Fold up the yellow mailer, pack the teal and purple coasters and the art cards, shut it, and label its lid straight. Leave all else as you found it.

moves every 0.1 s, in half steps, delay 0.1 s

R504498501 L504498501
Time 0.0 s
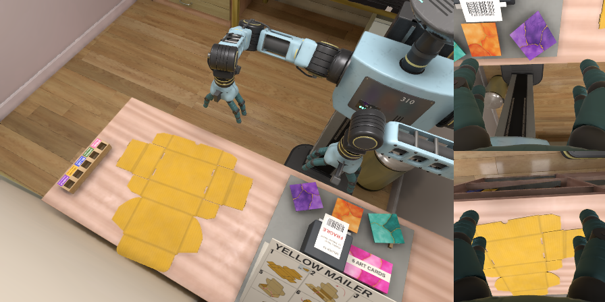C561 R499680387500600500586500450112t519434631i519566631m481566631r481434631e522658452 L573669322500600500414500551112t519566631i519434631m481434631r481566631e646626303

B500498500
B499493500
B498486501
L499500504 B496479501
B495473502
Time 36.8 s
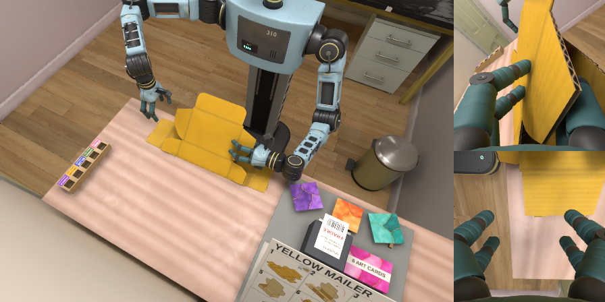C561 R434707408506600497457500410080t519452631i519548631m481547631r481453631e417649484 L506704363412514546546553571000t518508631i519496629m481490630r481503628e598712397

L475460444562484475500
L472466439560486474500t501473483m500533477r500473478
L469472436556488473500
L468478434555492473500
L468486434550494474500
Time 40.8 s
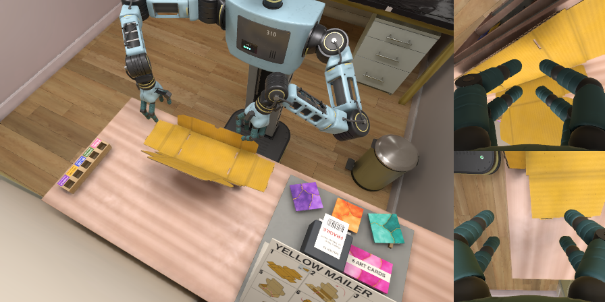C561 R434707407506600497457500410080t519452631i519548631m481547631r481453631e417649484 L515695373468594488538501407017t519518629i519485629m481485629r481515629e598676367

L450532557455594459500e409430475
L448534551458592456500e401430483
L454530542465582460500e404438494
L465524532476564467500e424444499
L478516521485542478500e452458500
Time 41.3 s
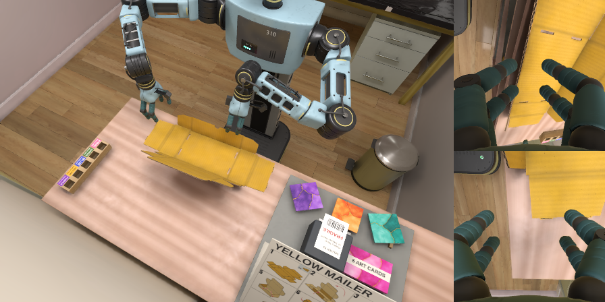C561 R433707407506600497457500410080t519452631i519548631m481547631r481453631e417649484 L505701383484595474473471408027t519522631i519478631m481478631r481521631e580663364

hold
hold
hold
hold
hold
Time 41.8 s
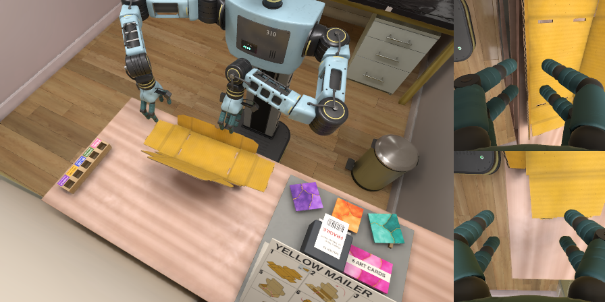C561 R434707407506600497457500410080t519452631i519548631m481547631r481453631e417649484 L503703385487595472459469414027t519522631i519478631m481478631r481521631e576660364

hold
hold
L504498499
R504498499
L504500499
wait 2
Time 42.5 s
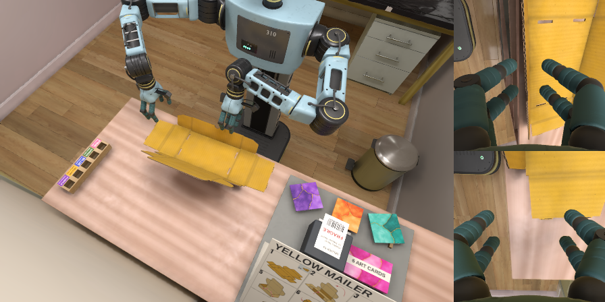C561 R434707407506600497457500410080t519452631i519548631m481547631r481453631e417649484 L503703385487595472459469414027t519522631i519478631m481478631r481521631e577660364

hold
R504498499 L501498504498498501500
R509498498 L498500506498494501500
R514498493 L496520501
R521498491 L494546492500496500500
R531498485500498500500 L494566484
